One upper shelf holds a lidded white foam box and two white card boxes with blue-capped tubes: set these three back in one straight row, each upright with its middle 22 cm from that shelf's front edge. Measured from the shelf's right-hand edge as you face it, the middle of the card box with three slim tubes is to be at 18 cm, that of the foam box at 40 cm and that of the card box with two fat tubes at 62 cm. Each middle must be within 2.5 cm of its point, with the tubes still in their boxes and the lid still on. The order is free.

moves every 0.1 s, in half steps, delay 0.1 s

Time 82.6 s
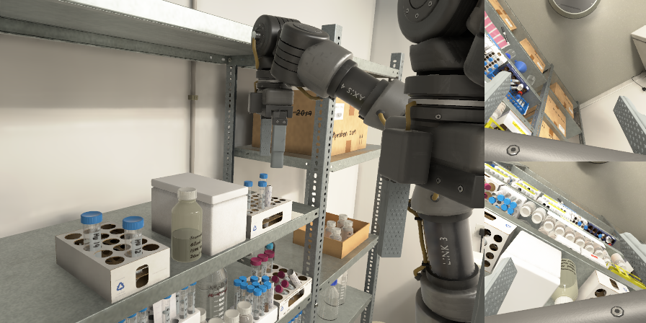C510 R513529413500600500511500401110e567510373 L537535314500600500511500401110e577511258

hold
R492496500506492499500
R480490500517478497470
R466484497528464493500
R453478492535452491500
R446472487539442488500
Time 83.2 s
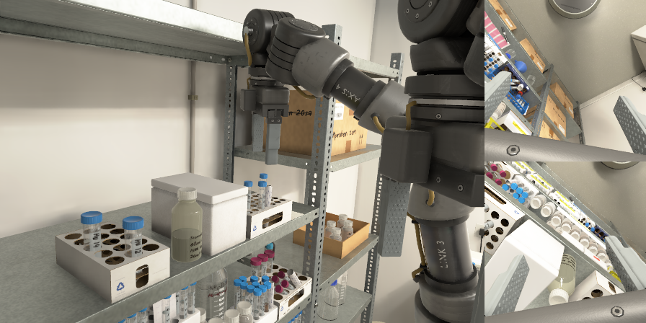C510 R508526412502599516531515406080e562512369 L538535315500600500511500401110e577511258

R442468486542436486500
R442466484542434486500
R446464483539434488500
R451464480535434491500
R457466481530438492500
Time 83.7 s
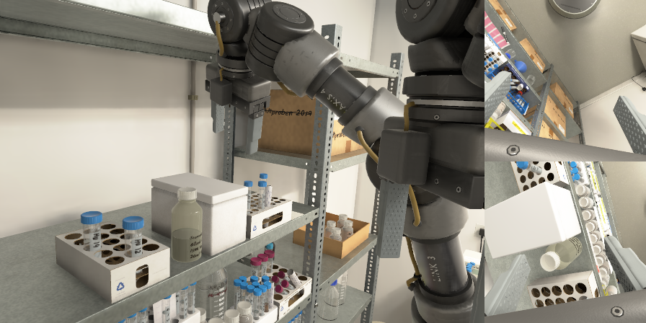C510 R494518408495588547576534445080e556516361 L537535314500600500511500401110e577511258

R463472482526450493500
R472478486519464496500
R481488492511478498500
R493496496504490499500
hold
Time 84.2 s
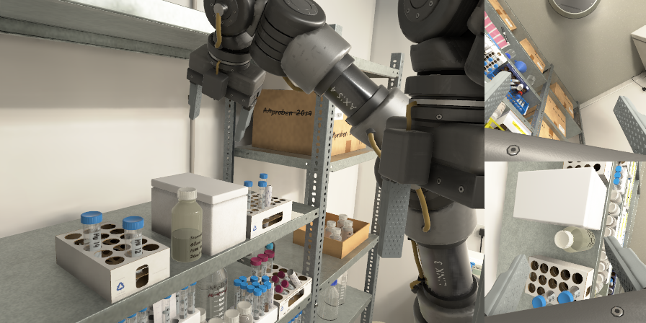C510 R488513405483581556590536474080e557516359 L537535314500600500511500401110e577511258

R502500500
hold
hold
R500508500e503504505 L500508498e500508500
R500520500e503518505 L500520500e500520500
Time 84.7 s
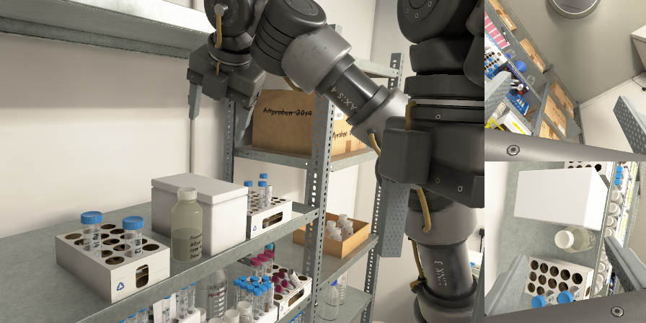C510 R488514405483581556589536474080e557516359 L537536314500600500511500401110e577511258

R500534500e504534503 L500534500e500536500
R500546500e503542496 L500546500e502542500
R500558500e508546489 L500558500e505544497
R500556500e507546493 L500556500e504544499
R500548498e502546498 L500548498e500546500
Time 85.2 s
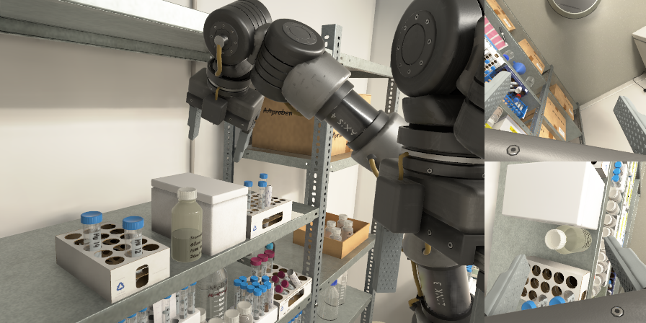C510 R488525405483581556589536474080e558525357 L537547314500600500511500401110e578521258

R500542500e500546502 L500544498e498546500
R500544500e500546500 L500544500e500546500
R500546502e502546500 L500546502e500546500
R500544500e500546502 L500542502e500546502
R502544500e500546500 L500544500e500546500
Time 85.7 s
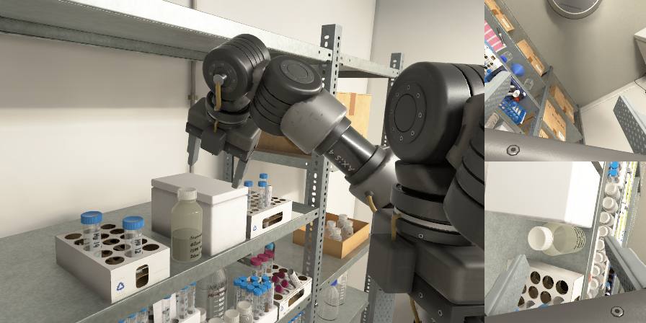C510 R488536405483581556589536474080e558536358 L537558314500600500511500401110e578532258

R500544500e500546500 L502544498e500546500
R500544500e500546500 L502546498e500546500
R500544500e500546500 L500544500e498546500
R500544500e502544500 L500544500e500546502
R500540500e499546504 L500540500e498546502
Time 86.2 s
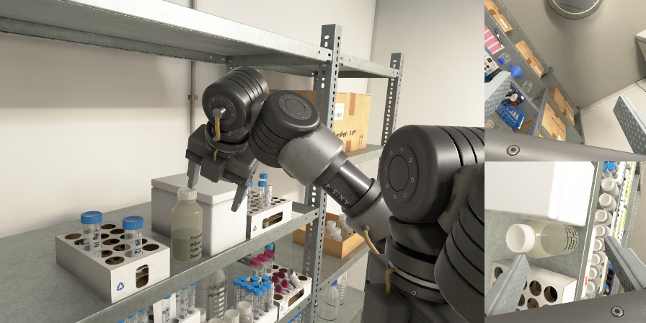C510 R488547405483581556589536474080e558548358 L537569314500600500511500401110e578543258

R500528500e494542509 L500528500e495544503
Re494526507 Le493528503
R500504500
hold
hold
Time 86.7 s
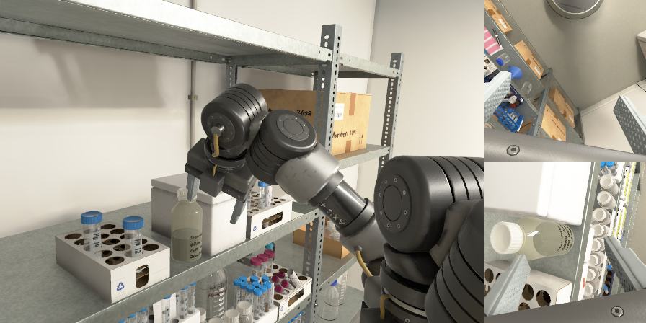C510 R488551405483581556589536474080e557553359 L537573314500600500511500401110e577548258

hold
R495492487505484495500
R485484474511466488500 L500502500
R473478464520448484500
R467482461526438481500
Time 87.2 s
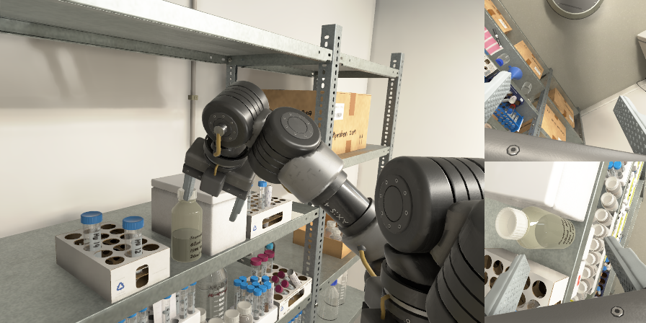C510 R485548402478579558595531494080e558553359 L537573314500600500511500401110e577548258

R462494454531430480500
R460508447529424479500
R455532438520422480500
R448558432513424478500e520496494
R447576438506434479500e495502505
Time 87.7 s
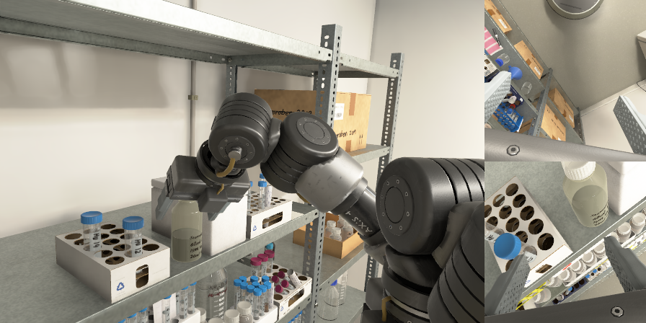C510 R475552388456573553582510556080e564552353 L538573314500600500511500401110e577548258

R447582450502446480500e474508509
R455570469499464484500e468508508
R469552482498478487500e472508507
R485528493e483506505
Re493504505
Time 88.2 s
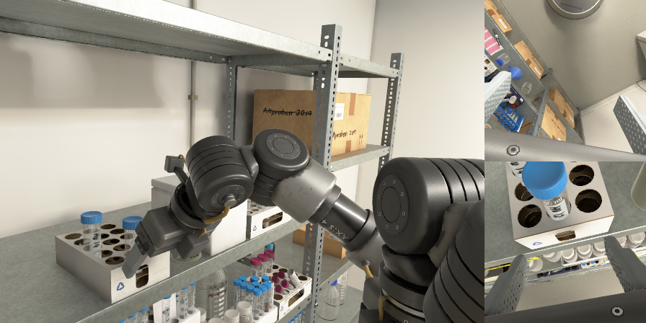C510 R465567380451578540563500577080e558554354 L537573314500600500511500401110e577548258

hold
hold
hold
hold
Re489502506
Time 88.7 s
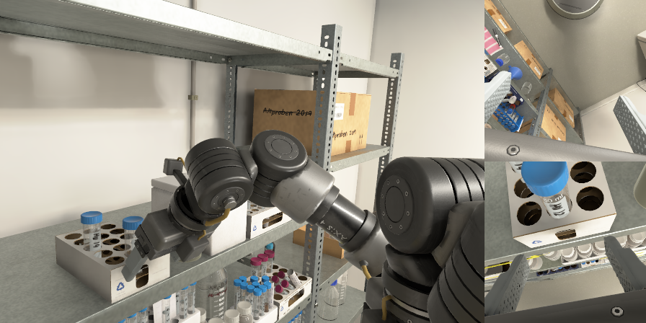C510 R466567380451578539563500577080e558554355 L537573314500600500511500401110e577549258

R500500498e480504510
Re476504516
R494500507502498502500e478508510
R484502519507496506500e475514495
R478500528507498507500e473516491
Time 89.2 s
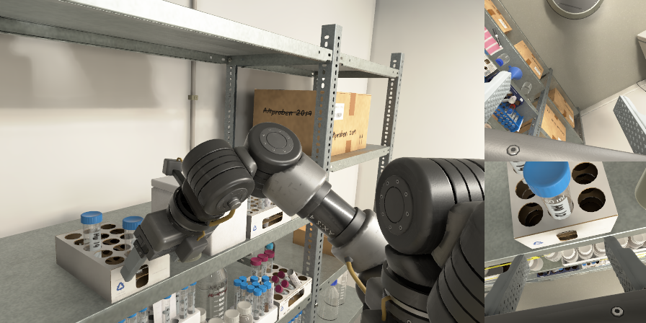C510 R464567382449576540563500578080e553556356 L538573314500600500511500401110e577548258

R474500525505498505500
R472500525502500502500
R465500530500502500500
R460500539500504500500
R452502547
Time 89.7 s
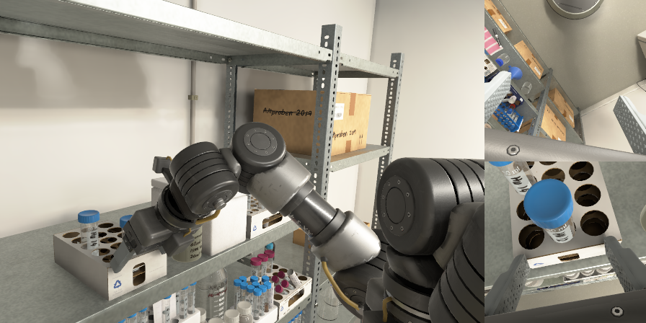C510 R457567389448574542563500578080e546558363 L538573314500600500511500401110e577548258

R447502550
R445502552502500502500
R447502552503500505500
R449502553505500507500
R454502548505498505500
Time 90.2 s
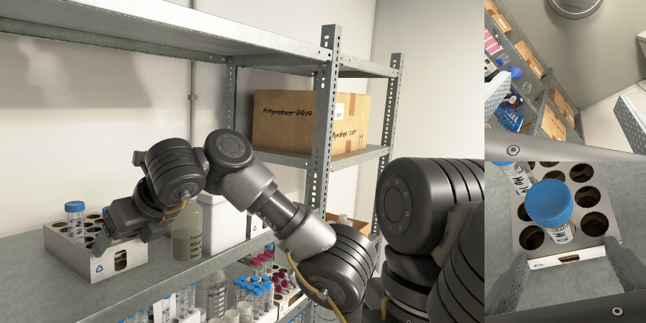C510 R445567401447572544564500577080e536562376 L537573314500600500511500401110e577548258

R461502541
R474504527500498502500
R487504516
Re494506511
hold
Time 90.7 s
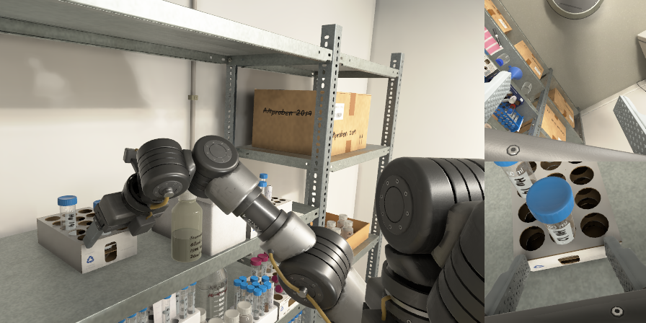C510 R440567407445570545563500578080e531566382 L538573314500600500511500401110e577548258

hold
hold
hold
hold
hold
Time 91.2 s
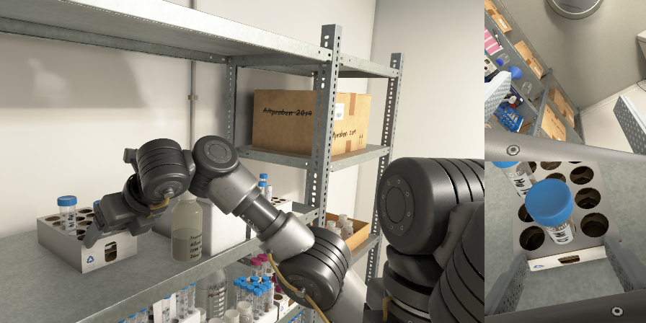C510 R440567407445570545563500578080e531566383 L538573314500600500511500401110e577548258

R519506486497500495500
R543508468496500489490
R570508449495502485500
R592508437493502484500
R610510439491504482500
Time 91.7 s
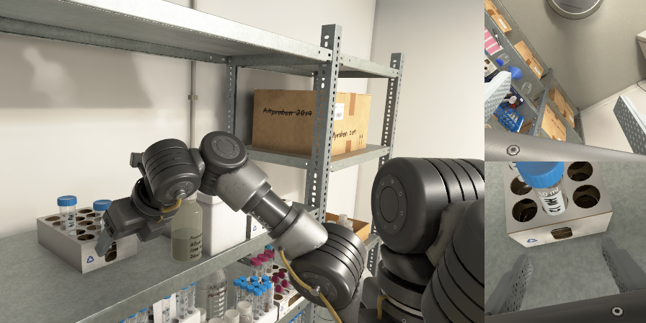C510 R451569399451576543563497577070e539560374 L537573315500600500511500401110e577548258

R620512453492506480500
R622516490494506478500
R619518528494506478500
R612516563496506481500e565476482
R602512582495506483500e555480493
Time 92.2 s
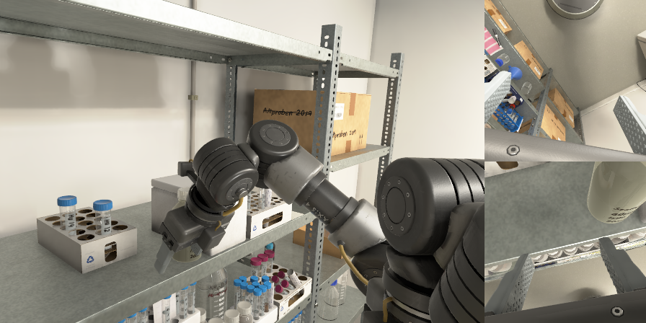C510 R479572398466585540566491575070e558552363 L537573314500600500511500401110e577548258

R592504592496504489500e546484495
R581496594496500497500e539486498
R574488588498494508500
R565482574498490518500
R550480555500490520500
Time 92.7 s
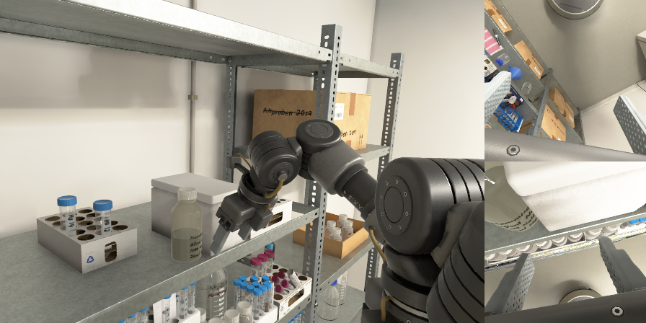C510 R498571419464585537564494577070e567549361 L537573314500600500511500401110e577548258

R535482538500492518500
R516488520500496512500
hold
R498500500
hold
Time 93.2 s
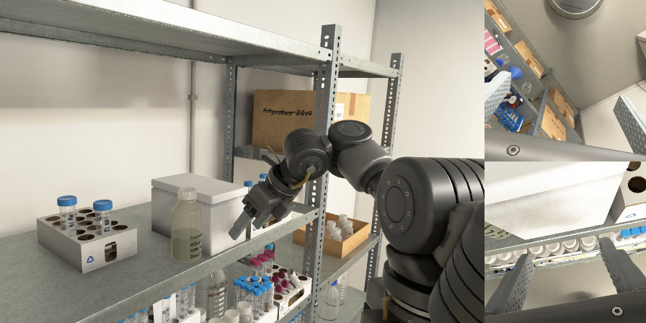C510 R503569424454582535561500579070e571548360 L537573314500600500511500401110e577548258

hold
hold
Re514498501
Re522496500
R495500503502500502500
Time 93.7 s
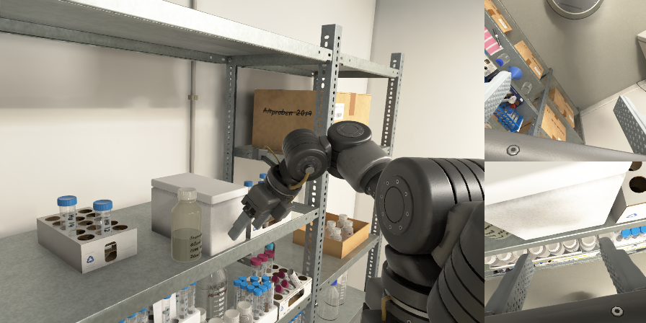C510 R503569424455582535562500579070e573548360 L537573314500600500511500401110e577548258

R486502509507502507500
R481500513510502510500
R479500512508502510500
R481498513505500507500
R483500513
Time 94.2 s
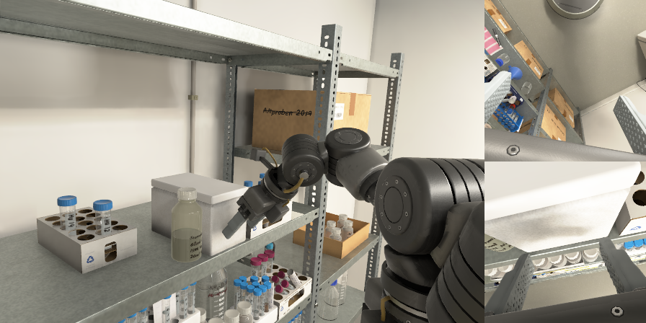C510 R499569427450577540562500578070e570550356 L537573314500600500511500401110e577548258

R485500515
R480500518e476502518
R475500522
R471502525
R471502525
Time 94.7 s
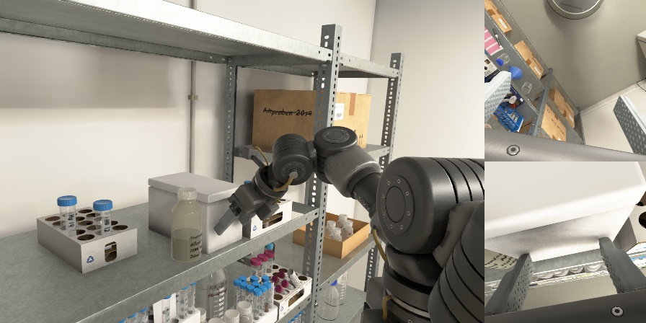C510 R494569431450577540562500578070e565550361 L537573314500600500511500401110e577548258

R470500527500502500500
R472500527
R471500525
R469500524500502500500
R469498522
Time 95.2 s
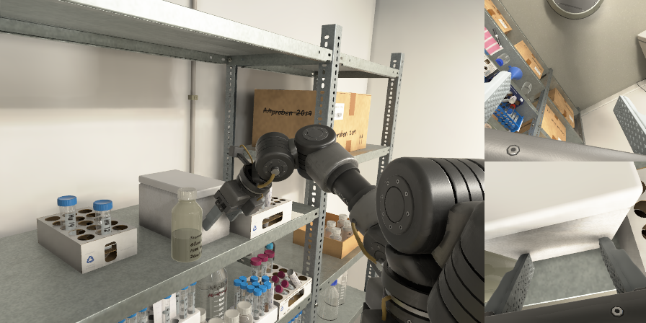C510 R486569438450577540563500578070e560550369 L538573314500600500511500401110e577548258

R471500525
R471500525502502500500
R472500527
R472498527
R474500525
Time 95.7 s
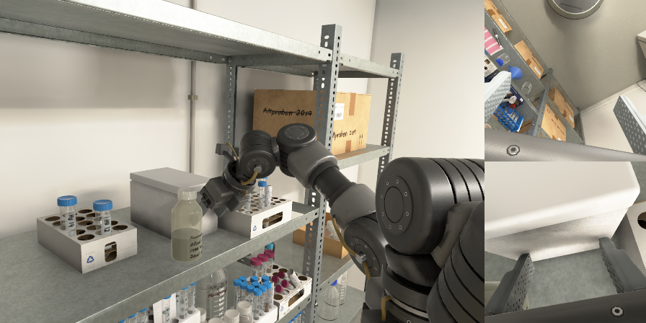C510 R479569444451577542564499577070e556551378 L537573314500600500511500401110e577548258

R478500526500496502500
R485500522
hold
R500500502500498500500
hold
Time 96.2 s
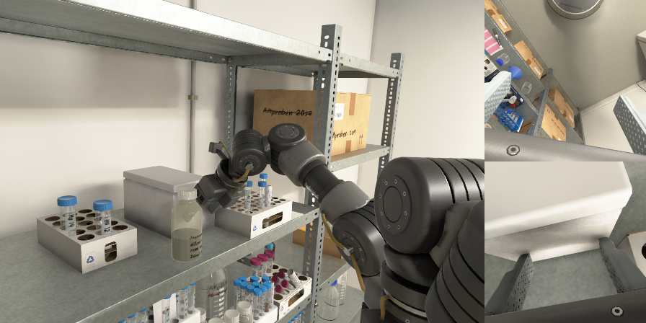C510 R476569448450576540563500578070e554552384 L537573315500600500511500401110e577548258

hold
hold
hold
R502474500503500505500
R504444499508500512500
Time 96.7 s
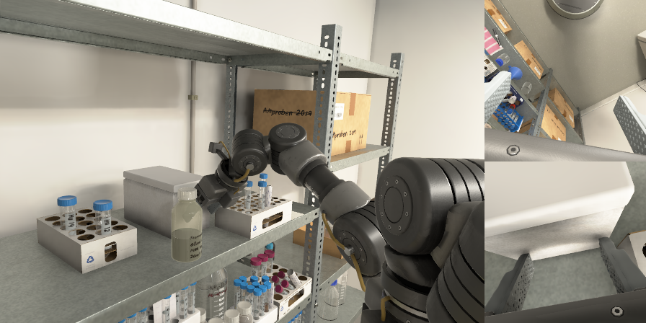C510 R476568448449576541562500578070e555551384 L537573314500600500511500401110e577548258

R509412494513502519500
R519400487516506522500
R540398475516512520500
R558408467518520514500
R582434457516524501500
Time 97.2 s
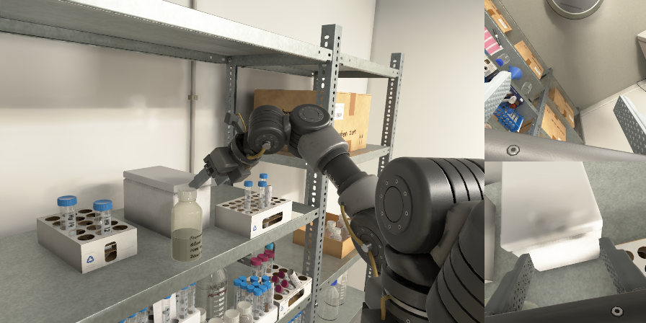C510 R483546444442562553568500573070e562549377 L537573315500600500511500401110e577548258

R601468455513526488540
R612506470506520479500
R612536492500512471500
R604560521493500472500
R594570541488490479500
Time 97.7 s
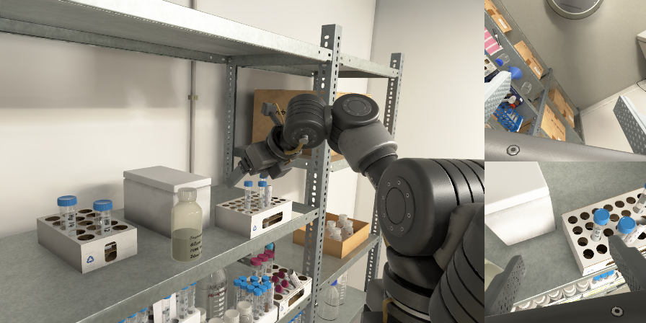C510 R508547439460567563575485564102e569549361 L538573314500600500511500401110e577548258

R582572557489482494500
R573566562492478509500e505498505
R564560556499478524500
R552552545503482533500e500500498
R532544531507488534500e489504494
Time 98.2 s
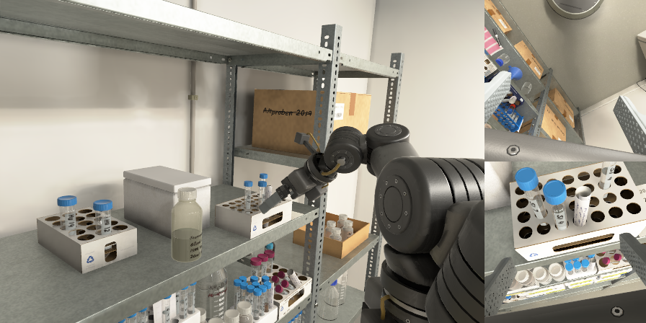C510 R525563452444564552565495576110e571548361 L538573314500600500511500401110e577548258

R514534521509494526500
R500522512507498516500
hold
R498502500500500500500
hold
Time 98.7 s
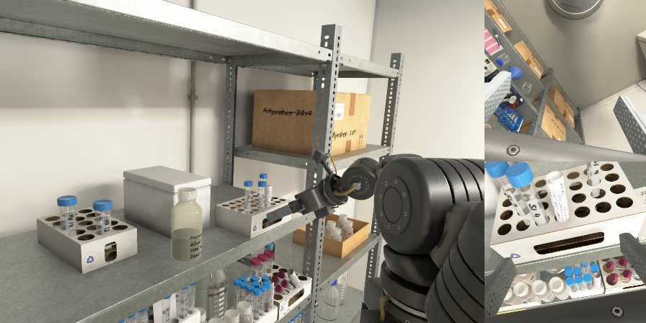C510 R526568455434554553562500578110e569549360 L537573314500600500511500401110e577548258

hold
R490498510498500500500
R475498522
R468500526
R469502524
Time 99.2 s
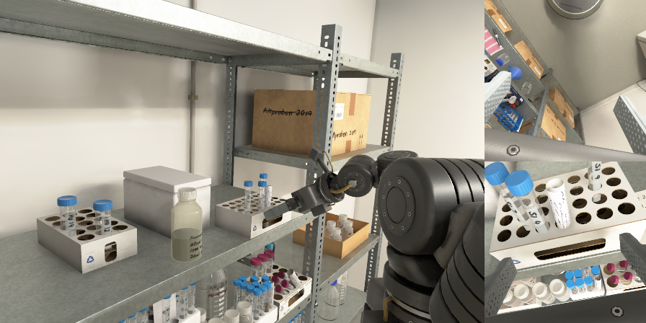C510 R523567458435555552562500578110e567549363 L538573314500600500511500401110e577548258

R465500523500502500500
R458498526500506500500
R447500530500512500500
R440500537500518500500
R437502540500524500500
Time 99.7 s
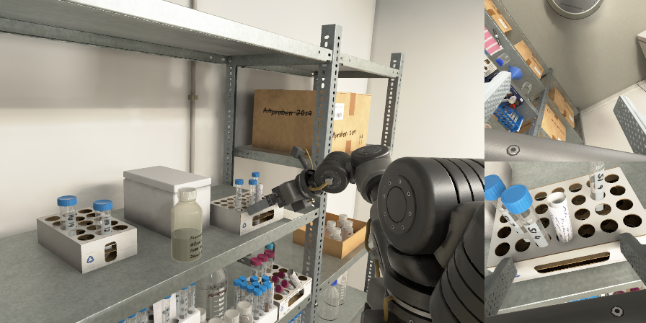C510 R512567465439555556568500574110e558551368 L538573314500600500511500401110e577548258

R440502543500528500500
R445502540502532500500
R448500536502534500500
R457500540500530500500
R470500547500522500500
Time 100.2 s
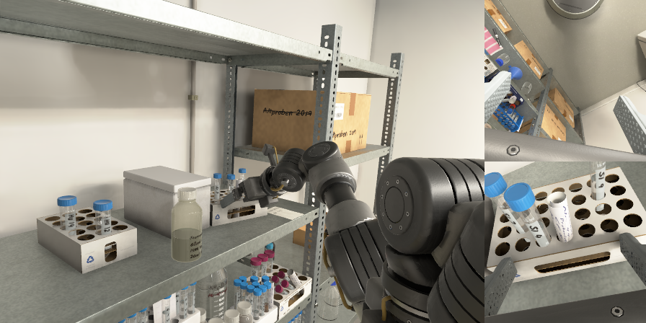C510 R499567475455555570584500554110e545557371 L537573314500600500511500401110e577548258

R489500553500508500500
R503502554500494500500
R514502550500484500500
R517500548502480500500
R517500546502476502500
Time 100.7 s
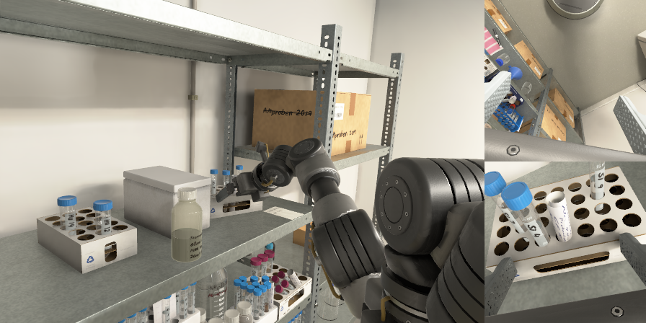C510 R499567487452555569582500557110e546556384 L538573314500600500511500401110e577548258

R513500546504472503500
R514500544504470503500
R514500544505470505500
R511500539503472505500
R508500532503476505500
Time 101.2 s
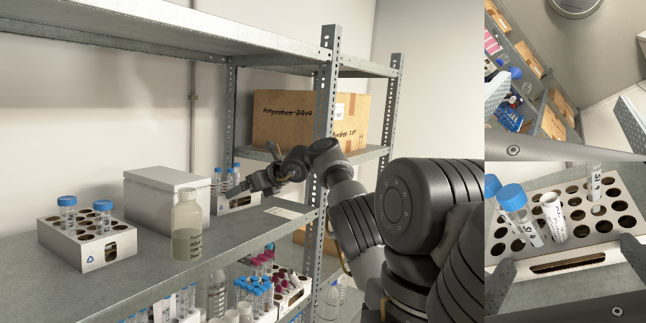C510 R502567498435551557566500575110e556553401 L537573314500600500511500401110e577548258

R502500519
hold
hold
R499498496
hold
